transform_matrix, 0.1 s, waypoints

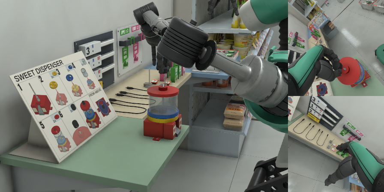R 406 -437 394, 0 0 -100, 100 0 0, 96, tips 15 -12 123, 21 106 124, 4 106 125, -13 107 122, -28 104 102. L 480 29 239, 0 0 -100, 0 100 0, 22, tips 15 -28 124, 22 -65 125, 4 -66 125, -12 -60 122, -28 -61 109. Base. Camera -22 1174 539, 43 -85 -30, -89 -45 -1
right matrix: 0.000 1.000 0.000 0.406 1.000 0.000 0.000 -0.437 0.000 0.000 -1.000 0.394; gripper: 0.096; thumb: 0.015 -0.012 0.123; index: 0.021 0.106 0.124; middle: 0.004 0.106 0.125; ring: -0.013 0.107 0.122; little: -0.028 0.104 0.102
left matrix: -1.000 -0.002 -0.003 0.480 -0.002 1.000 0.004 0.029 0.003 0.004 -1.000 0.239; gripper: 0.022; thumb: 0.015 -0.028 0.124; index: 0.022 -0.065 0.125; middle: 0.004 -0.066 0.125; ring: -0.012 -0.060 0.122; little: -0.028 -0.061 0.109
base: 0.000 0.000 0.000

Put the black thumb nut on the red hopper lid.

left matrix: -1.000 0.006 0.009 0.479 0.006 1.000 -0.002 0.030 -0.009 -0.002 -1.000 0.235; gripper: 0.008; thumb: 0.017 -0.049 0.117; index: 0.021 -0.051 0.121; middle: 0.004 -0.059 0.123
